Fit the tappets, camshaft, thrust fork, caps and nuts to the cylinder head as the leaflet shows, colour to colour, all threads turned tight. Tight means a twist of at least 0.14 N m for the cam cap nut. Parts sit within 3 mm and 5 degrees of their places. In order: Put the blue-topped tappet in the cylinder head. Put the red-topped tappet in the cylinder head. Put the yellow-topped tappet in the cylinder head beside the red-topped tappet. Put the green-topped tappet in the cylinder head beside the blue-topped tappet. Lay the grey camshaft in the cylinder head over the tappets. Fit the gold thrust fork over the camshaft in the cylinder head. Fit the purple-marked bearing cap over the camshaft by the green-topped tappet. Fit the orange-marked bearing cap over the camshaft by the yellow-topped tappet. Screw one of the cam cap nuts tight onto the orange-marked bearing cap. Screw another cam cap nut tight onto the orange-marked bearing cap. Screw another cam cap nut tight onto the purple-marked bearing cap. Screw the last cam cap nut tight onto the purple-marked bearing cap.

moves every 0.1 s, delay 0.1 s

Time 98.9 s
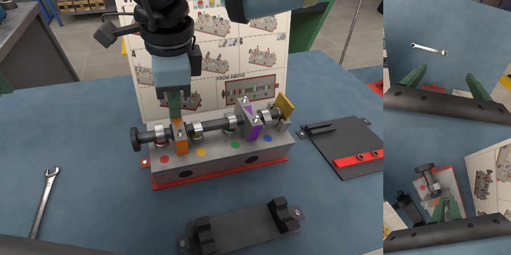C552 R493564312499600500493500600013e561496278 L425551297500600500477500597096e364528263 E508551

hold
R502501500500500499500
hold
hold
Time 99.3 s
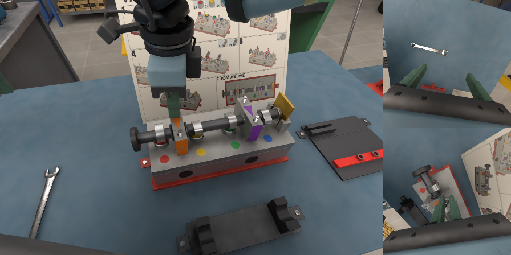C552 R493564312499600500499500600013e560495277 L425551297500600500477500597096e364528263 E508551

R502501500500499499510
R502501500500499499509
hold
hold
